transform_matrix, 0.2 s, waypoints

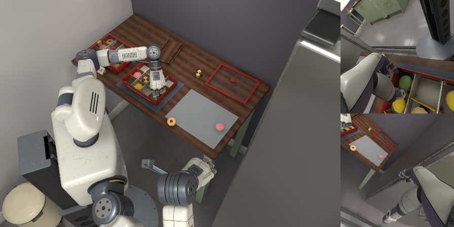R 320 -230 401, 0 0 -100, 82 57 0, 96, tips 15 -12 123, 21 106 124, 4 106 125, -13 107 122, -28 104 102. L 376 380 55, 0 0 -100, 22 97 0, 28, tips 15 -16 124, 14 -75 125, 6 -43 67, -10 -41 59, -22 -41 54. Base. Camera 166 -507 1238, 17 52 -83, 94 -33 -1
right matrix: -0.574 0.819 0.001 0.320 0.819 0.574 0.001 -0.230 0.000 0.001 -1.000 0.401; gripper: 0.096; thumb: 0.015 -0.012 0.123; index: 0.021 0.106 0.124; middle: 0.004 0.106 0.125; ring: -0.013 0.107 0.122; little: -0.028 0.104 0.102
left matrix: -0.975 0.223 -0.001 0.376 0.223 0.975 0.001 0.380 0.001 0.000 -1.000 0.055; gripper: 0.028; thumb: 0.015 -0.016 0.124; index: 0.014 -0.075 0.125; middle: 0.006 -0.043 0.067; ring: -0.010 -0.041 0.059; little: -0.022 -0.041 0.054
base: 0.000 0.000 0.000

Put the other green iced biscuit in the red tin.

right matrix: -0.573 0.819 0.001 0.320 0.819 0.573 0.001 -0.230 0.000 0.001 -1.000 0.400
left matrix: -0.975 0.224 0.000 0.389 0.224 0.975 0.000 0.364 0.000 0.000 -1.000 0.083; gripper: 0.031; thumb: 0.015 -0.015 0.124; index: 0.015 -0.078 0.125; middle: 0.006 -0.043 0.069; ring: -0.010 -0.041 0.061; little: -0.022 -0.040 0.055
